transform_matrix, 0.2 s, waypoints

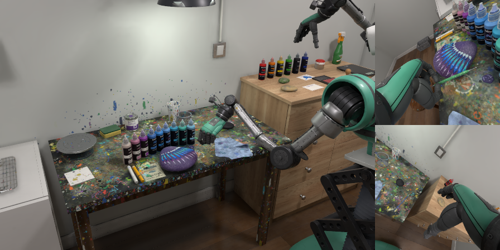R 426 62 492, 0 0 -100, 100 0 0, 96, tips 15 -12 123, 21 106 124, 4 106 125, -13 107 122, -28 104 102. L 469 533 79, 7 9 -99, 22 -97 -8, 0, tips 17 -36 106, 19 -53 108, 7 -45 62, -10 -43 56, -22 -42 51. Camera -598 1181 812, 79 -41 -45, -46 -89 0
right matrix: -0.001 1.000 -0.001 0.426 1.000 0.001 0.000 0.062 0.000 -0.001 -1.000 0.492; gripper: 0.096; thumb: 0.015 -0.012 0.123; index: 0.021 0.106 0.124; middle: 0.004 0.106 0.125; ring: -0.013 0.107 0.122; little: -0.028 0.104 0.102
left matrix: 0.973 0.220 0.067 0.469 0.213 -0.973 0.092 0.533 0.086 -0.075 -0.993 0.079; gripper: 0.000; thumb: 0.017 -0.036 0.106; index: 0.019 -0.053 0.108; middle: 0.007 -0.045 0.062; ring: -0.010 -0.043 0.056; little: -0.022 -0.042 0.051

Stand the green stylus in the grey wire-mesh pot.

right matrix: 0.000 1.000 -0.002 0.426 1.000 0.000 0.001 0.062 0.001 -0.002 -1.000 0.492
left matrix: 0.995 0.100 0.010 0.470 0.096 -0.980 0.174 0.533 0.027 -0.172 -0.985 0.107; thumb: 0.018 -0.042 0.104; index: 0.020 -0.047 0.104; little: -0.021 -0.041 0.051
